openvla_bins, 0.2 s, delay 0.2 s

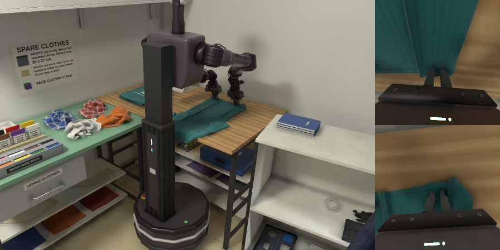R 359 -150 2275, 20 73 66, 78 29 -56, 13. L 214 -202 2371, 20 73 65, -78 -29 56, 13. Base. Camera 1661, 2 -90 -43

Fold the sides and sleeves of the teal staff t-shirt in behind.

140 127 132 130 131 129 30 141 125 134 130 131 128 31 128 128 128
